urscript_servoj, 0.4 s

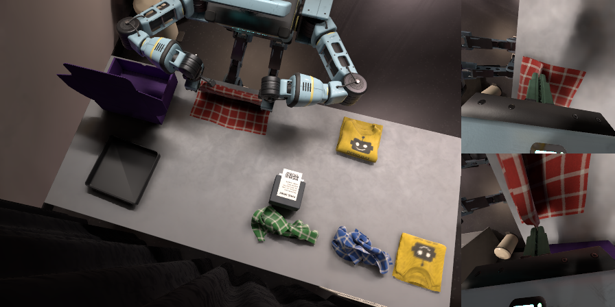R joints 132 38 -85 115 -72 102 -12, 422 -158 902, -16 -7 -98, 99 0 -16, 2. L joints 125 40 -78 115 108 -104 -12, 417 161 894, -21 0 -98, 98 1 -21, 2. Torso joints 293. Base. Camera 1040 232 2142, -28 -12 -95, -29 96 -4
servoj([2.3047, 0.6682, -1.4852, 1.9999, -1.2547, 1.7821, -0.2102]) # right
rq_move(251) # right
servoj([2.1812, 0.7029, -1.3692, 2.0054, 1.8827, -1.8077, -0.2065]) # left
rq_move(250) # left
set_torso([0.293])
set_base([0.000, 0.000, 0.0000])

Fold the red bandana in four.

servoj([2.2331, 0.6075, -1.5334, 1.8258, -1.3182, 1.7874, -0.3424]) # right
rq_move(242) # right
servoj([2.1361, 0.6537, -1.4290, 1.8309, 1.8533, -1.8018, -0.3399]) # left
rq_move(243) # left
